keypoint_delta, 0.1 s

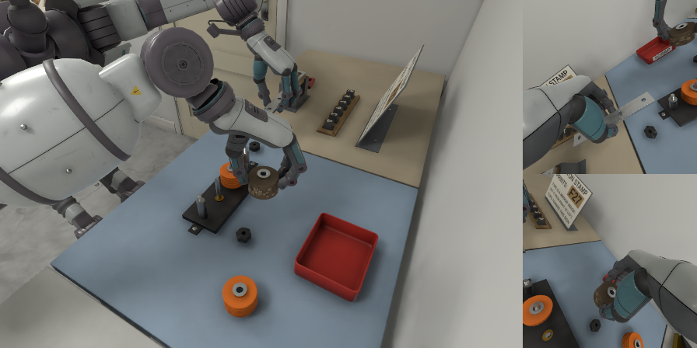R 4 377 409, -1 100 1, 100 1 3, 49, tips 22 23 153, 34 93 155, 9 92 155. L 35 395 716, 2 100 -1, -88 3 48, 22, tips 22 -37 153, 33 -80 154, 9 -79 154. Base. Camera 1373, 0 67 74, 100 0 0

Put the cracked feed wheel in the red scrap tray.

R542503471518501493488499504t501523495i498487498m500488497 L500500500513500493486501508t502473491i498513496m499513495 B500500500
